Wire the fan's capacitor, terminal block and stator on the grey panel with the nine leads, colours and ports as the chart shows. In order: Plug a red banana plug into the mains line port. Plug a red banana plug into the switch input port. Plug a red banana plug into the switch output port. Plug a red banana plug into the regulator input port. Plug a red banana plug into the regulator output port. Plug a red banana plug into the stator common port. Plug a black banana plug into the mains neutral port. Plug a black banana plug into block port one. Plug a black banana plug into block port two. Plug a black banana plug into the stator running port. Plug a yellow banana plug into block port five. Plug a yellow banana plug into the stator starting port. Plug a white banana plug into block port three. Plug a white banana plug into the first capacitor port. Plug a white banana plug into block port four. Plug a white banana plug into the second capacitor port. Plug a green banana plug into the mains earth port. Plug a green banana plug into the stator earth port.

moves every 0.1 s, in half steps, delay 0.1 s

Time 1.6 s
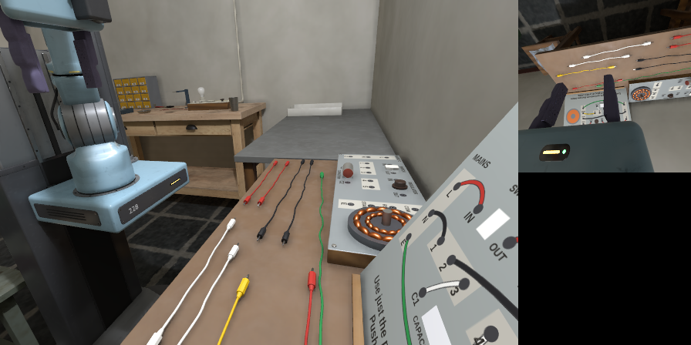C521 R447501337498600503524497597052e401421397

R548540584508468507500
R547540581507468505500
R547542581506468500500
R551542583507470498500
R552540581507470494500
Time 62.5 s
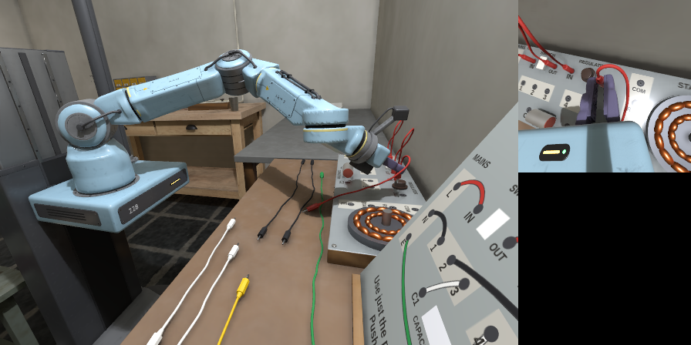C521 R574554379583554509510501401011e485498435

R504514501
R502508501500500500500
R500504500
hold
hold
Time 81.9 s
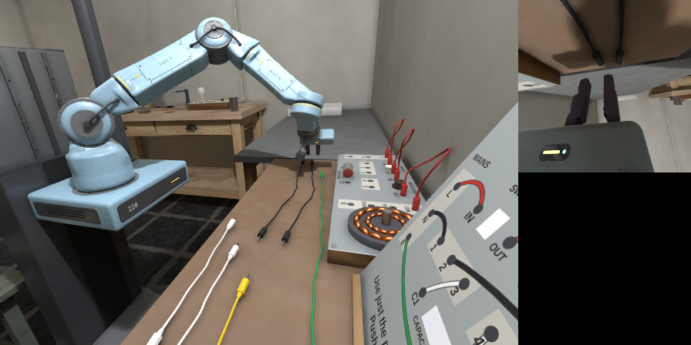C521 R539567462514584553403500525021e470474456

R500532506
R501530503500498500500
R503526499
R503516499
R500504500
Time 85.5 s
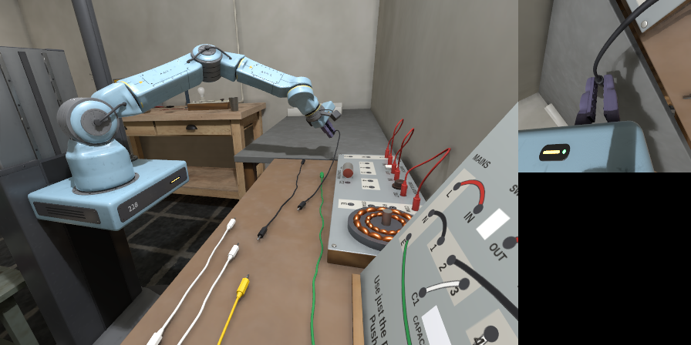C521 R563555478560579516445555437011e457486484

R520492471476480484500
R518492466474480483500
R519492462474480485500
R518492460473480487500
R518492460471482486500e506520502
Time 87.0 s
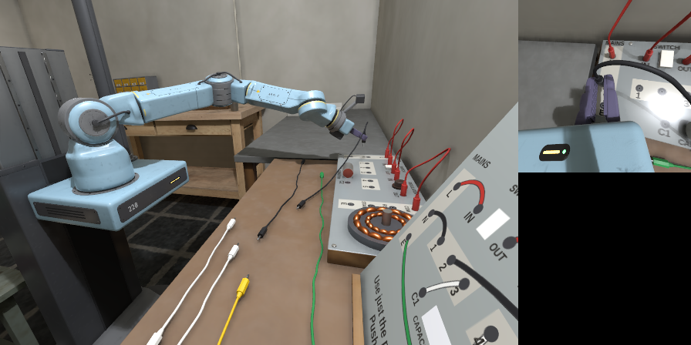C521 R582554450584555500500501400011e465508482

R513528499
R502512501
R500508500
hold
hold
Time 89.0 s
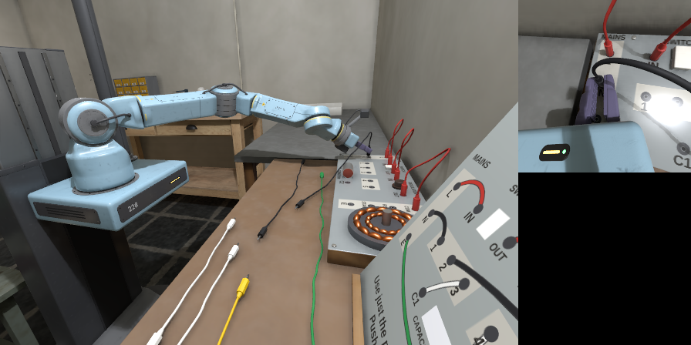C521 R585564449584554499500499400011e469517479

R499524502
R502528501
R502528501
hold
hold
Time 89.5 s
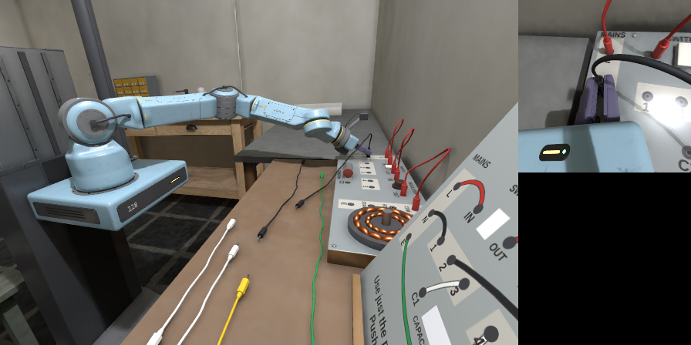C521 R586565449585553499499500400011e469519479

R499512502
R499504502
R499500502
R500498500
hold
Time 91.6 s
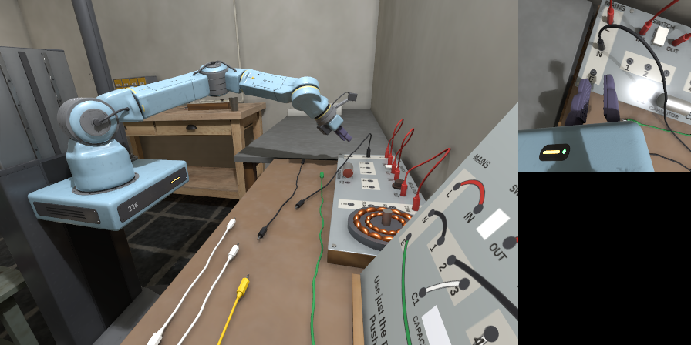C521 R567552448566575502518486403021e462499484

R458498460484484530500
R458506449483484532500
R459510447484484530500e514496480
R459512445484484530500
R460514443482484529500
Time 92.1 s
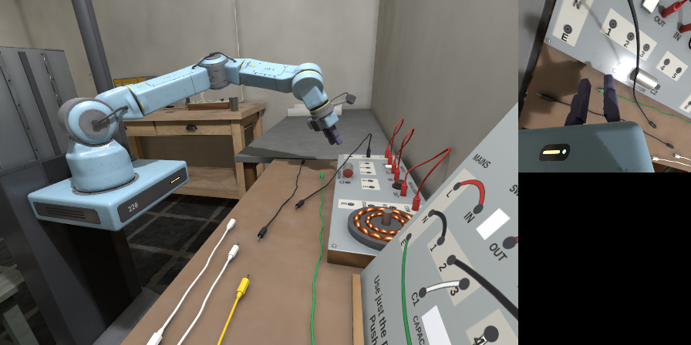C521 R555552437543590498538479410021e464493480

R460510443482484529500
R460510443484484530500
R462510444484486530500
R460510443484484530500
R459510445484484530500
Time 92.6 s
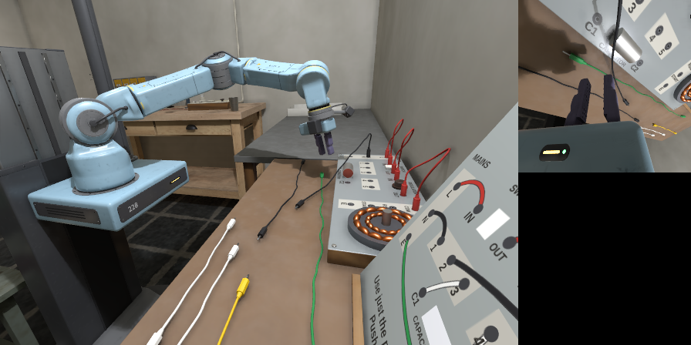C521 R544555421518597487557479421021e468494474

R459510445484484530500e516526487
R461510446484484530500e516528487
R461508446483484528500
R459510445483484528500
R461512448484484530500
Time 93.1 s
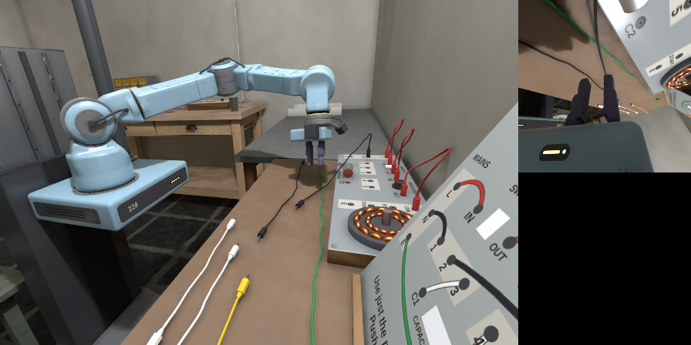C521 R533558406495596472574485434021e472499470

R464516449484484530500
R466518450484484528500
R469520458486486525500
R474520464487490521500
R484516476490492515500e505536498
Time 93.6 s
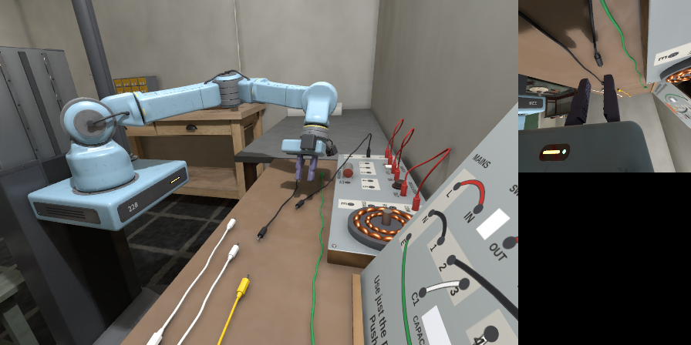C521 R524562393476587457585497447021e475508468

R491510486494496509500e503524499
R496504494499498504500e500510500
R497502497499498502500
hold
R500500500
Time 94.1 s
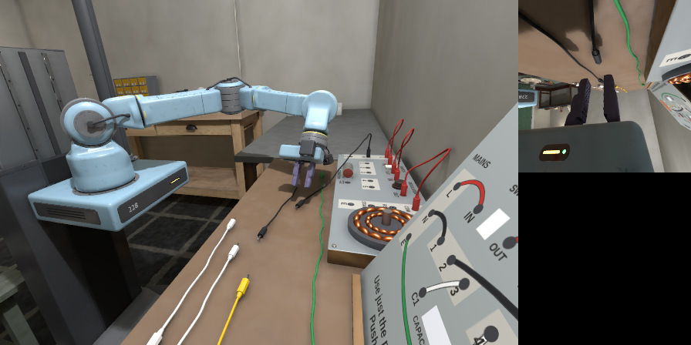C521 R522564390472584453587501451021e476514467

hold
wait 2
R499508497502506494500
R496518494505512487500
R495528491506514485500
R496532494505512487500
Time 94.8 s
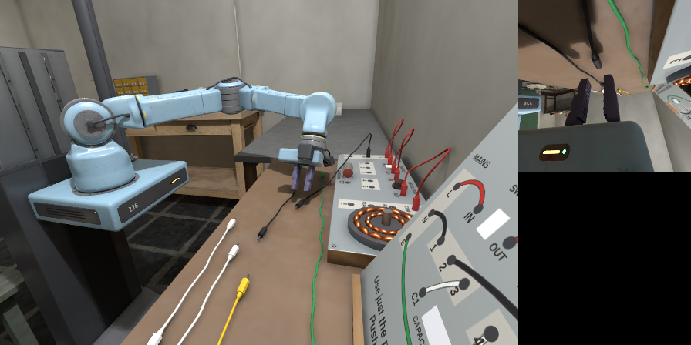C521 R521567389475587457584497446021e476513467

R496536499504506491500
R496534500501502496500
R499522502
R500508500
hold
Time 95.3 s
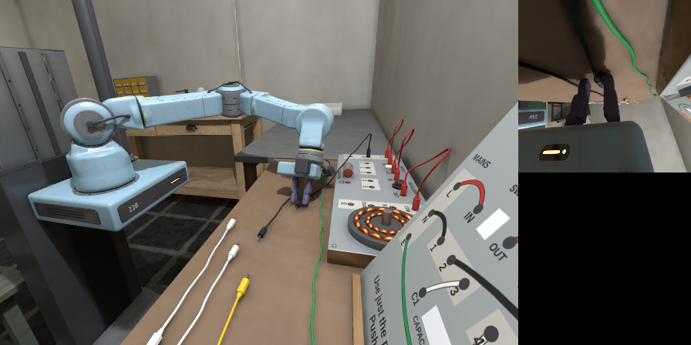C521 R521575388478589459581494442021e476516467

R500500500500500500479
hold
R500502500
hold
hold
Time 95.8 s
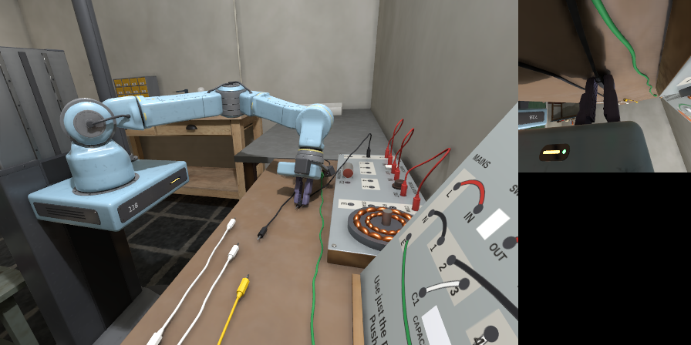C521 R521575388478589459581494442011e476516467

hold
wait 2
R503476503501502498500
R506452507504504495500
R517452517509506484500e497458501
R530466527512512475500
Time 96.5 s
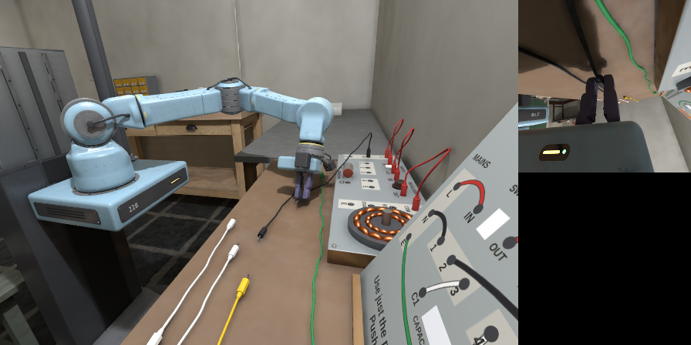C521 R521570389479590461580493441011e476512467

R536474534516514470500
R536478534519514469500
R536480534517514468500
R536480534516514470500
R535480536516514470500
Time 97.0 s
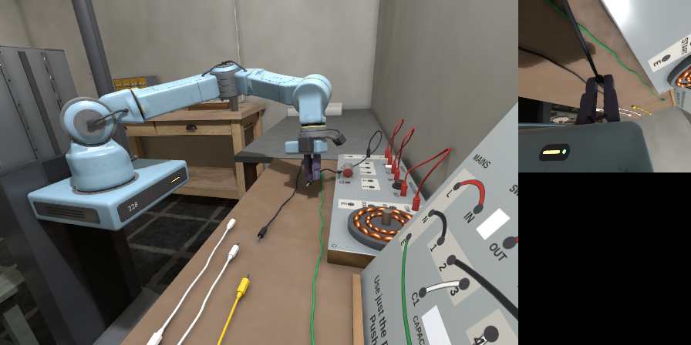C521 R531562398500597476568482429011e474500467

R534480533516514470500
R536482534516514470500e488478508
R538482534516514470500e487480510
R536484534516514470500e490484509
R536482534517514468500
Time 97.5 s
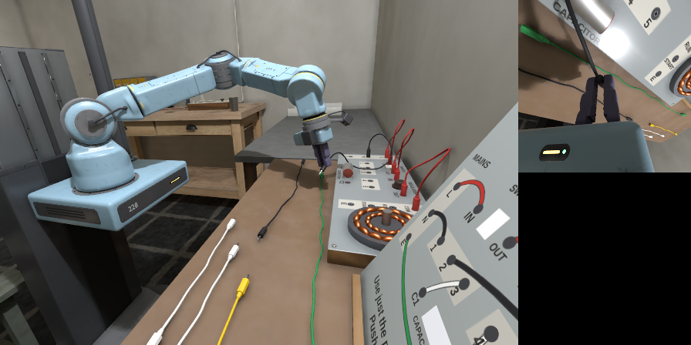C521 R540557407525596489552477418011e471493469

R537484532516514470500
R537486532516514470500
R538488534516514470500
R538488534516514470500
R538490534516514470500
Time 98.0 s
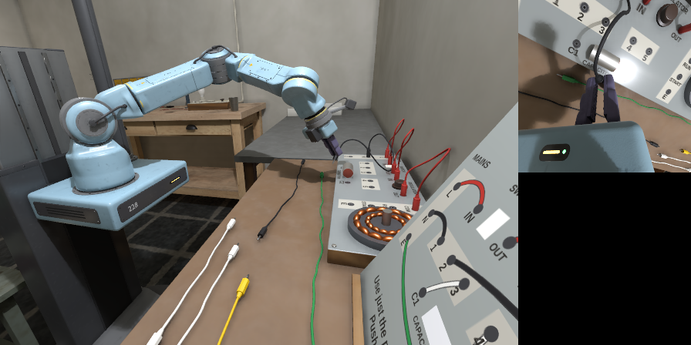C521 R551553417551586499533479408011e468489472

R537492532516514470500
R538492534517514468500e493516519
R538492534517514468500e490524524
R538492534516514470500
R538492534516514470500
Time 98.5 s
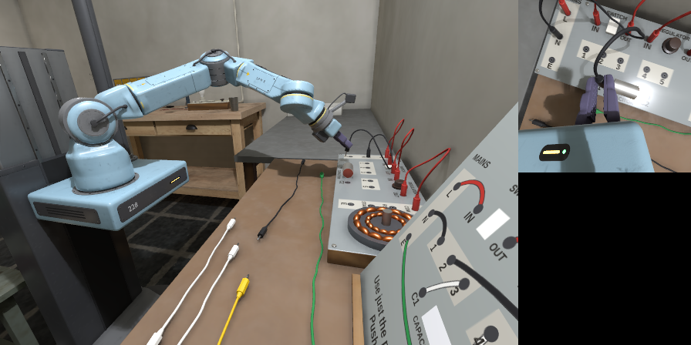C521 R561550426574567503515488402011e466491476

R542498534516514470500
R548506532514514469500
R552526521511510478500
R550542509504504491500
R533540503
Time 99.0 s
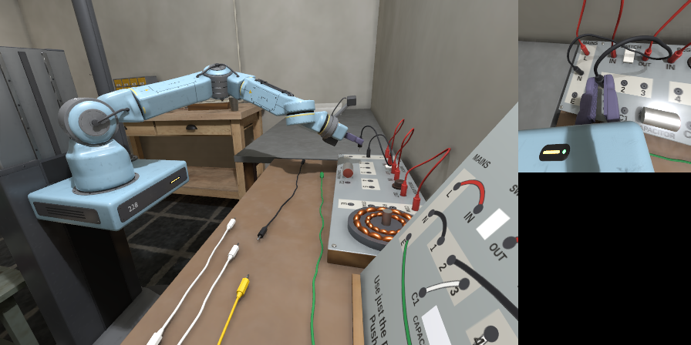C521 R574552435589546500500500400011e466503480

R513526501
R502514501
R503510499
hold
hold
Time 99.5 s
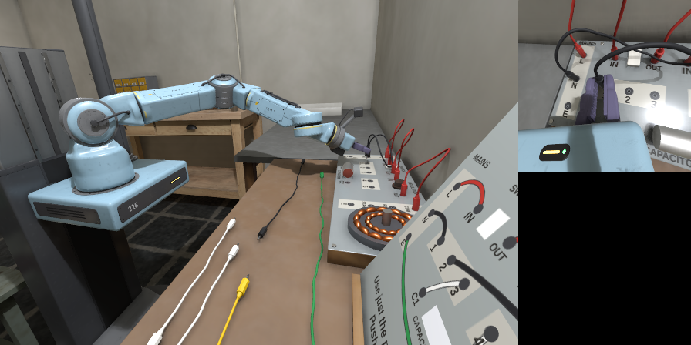C521 R578559435589545500500500400011e469510478

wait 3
R501506498
R501512498499500497500
R501514498
R500514500
R500512500
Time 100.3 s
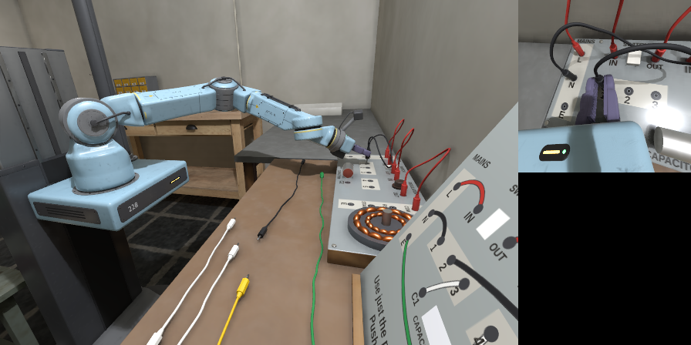C521 R578561435590544500500500400011e469512478

R500512500
R500512500
hold
hold
hold
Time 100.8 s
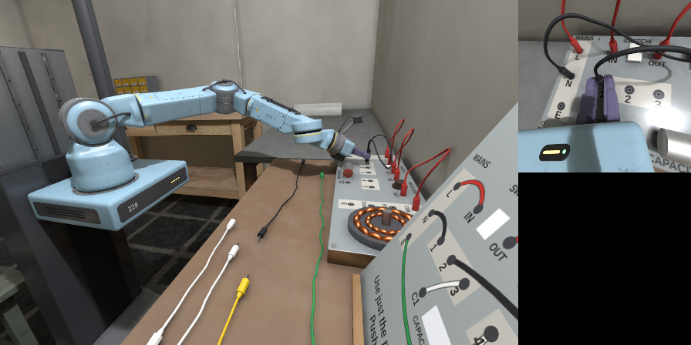C521 R578563435590544500500500400011e469514478

R500510500
R500518500
R500524500
R500528500
R500526500
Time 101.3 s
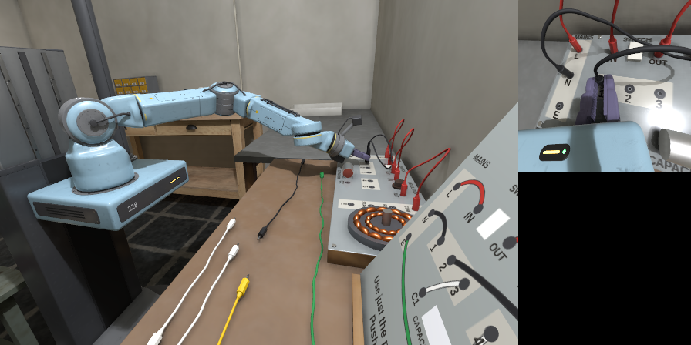C521 R578565435590543500500500400011e469515478

hold
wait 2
R500512500
R500506500
R500502500
R500498500
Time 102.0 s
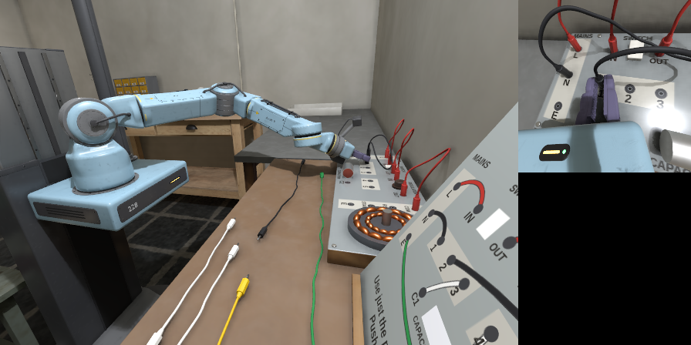C521 R578565435590543500500500400011e469516478

hold
hold
hold
R500498500500500500510
hold
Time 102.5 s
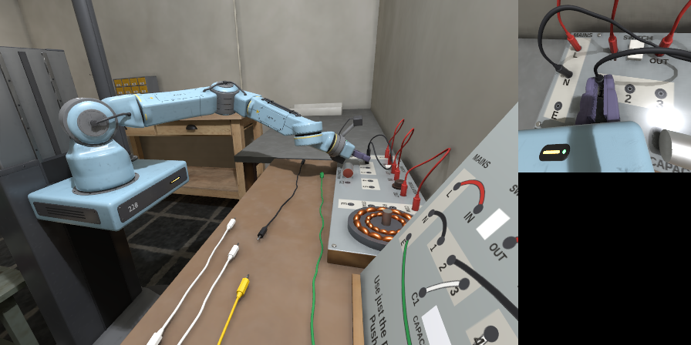C521 R578565435590544500500500400011e469515478

hold
hold
R489494500502500501500
R471482497504502501500
R463472496508508501500
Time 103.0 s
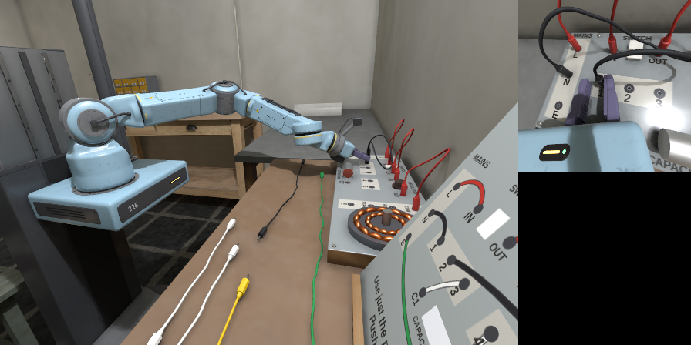C521 R578564435590545500500500400021e469514478

R464472499517516505500
R470478499523522507500
R472478500525526508500
R472478500525526508500
R472478500525526508500
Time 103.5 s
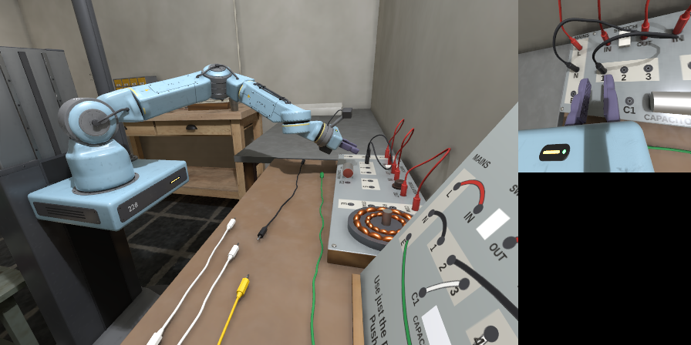C521 R569557434587549494484516403021e464499481

R473482502524526510500
R474484505523526511500
R474486507523526511500
R473492509525528512500
R474496511525528512500
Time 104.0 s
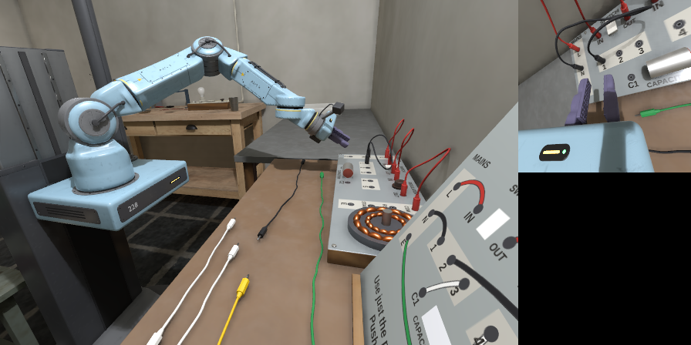C521 R561552435579559485459534416021e460480477

R475498514523526513500
R476500518524524516500
R477502521525524514500
R479504522525524514500
R476508527524522516500
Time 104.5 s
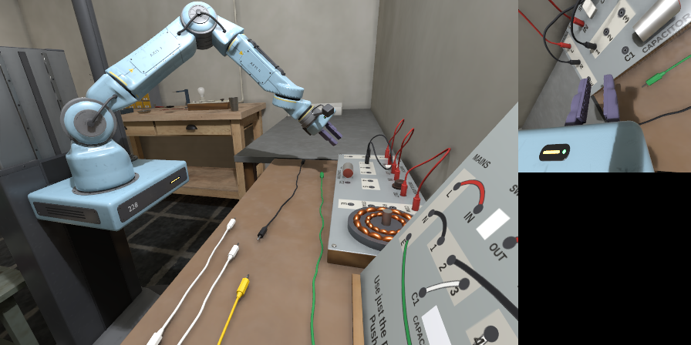C521 R554552439567572482435545438021e460461460

R477508525526522517500
R477510525526520517500
R479510526526520517500
R478512528528520517500
R478512528528520517500
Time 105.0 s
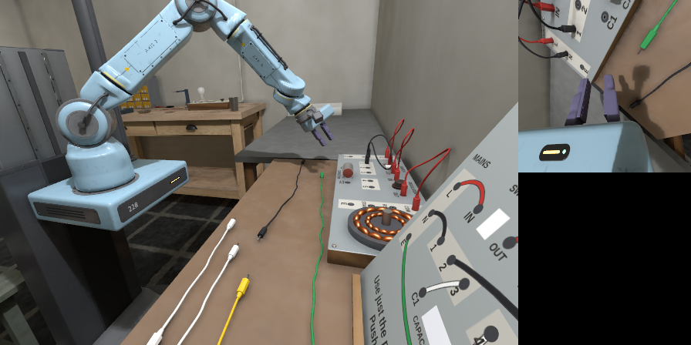C521 R548554446551585488418545465021e463455441

R477510525528520517500
R479510526528518516500
R481512525528518516500
R479512526530518516500
R481512525530518516500
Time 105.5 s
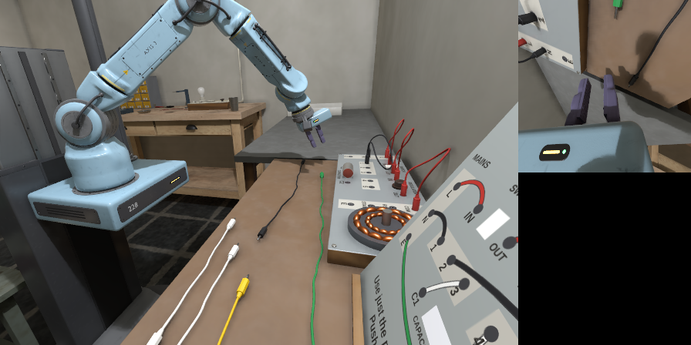C521 R542557453536593503407536492021e466455429

R481512525529518514500
R483512526529518514500
R482512523529516514500
R485514522532518513500
R484514524532518511500
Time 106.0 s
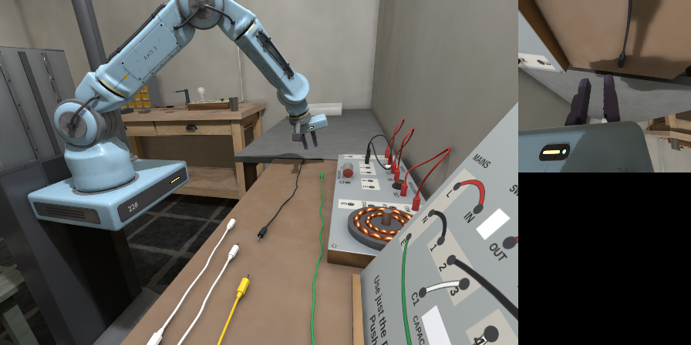C521 R537560460525594524404522517021e469459417

R484514524530518512500
R486512520528518511500
R488512519527516508500
R490508513521512506500
R494506509511508504500
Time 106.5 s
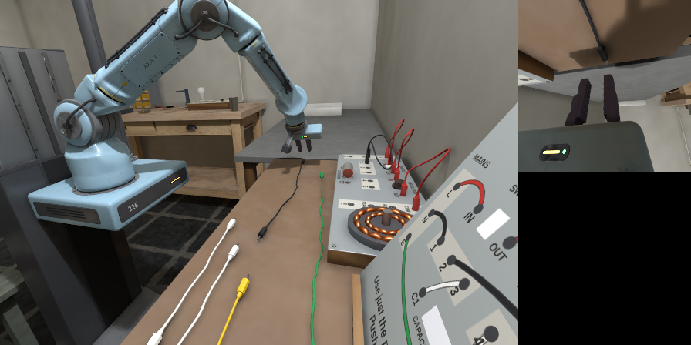C521 R533564466522586545407505537021e473465405

R499504504506504502500
R499502504
R500502500502500501500
hold
R500500500
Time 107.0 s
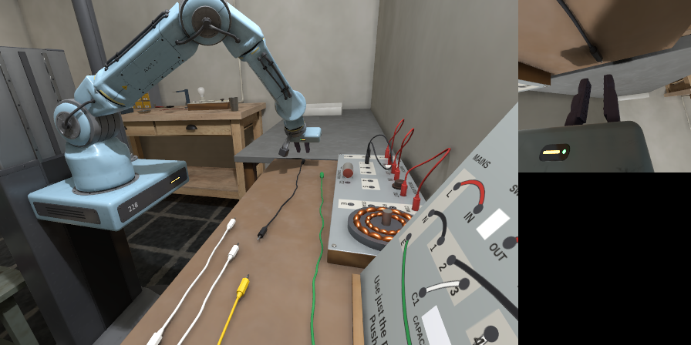C521 R532565467522584550409500541021e474467402

hold
hold
hold
R498514499500494500500
R498528499500488500500
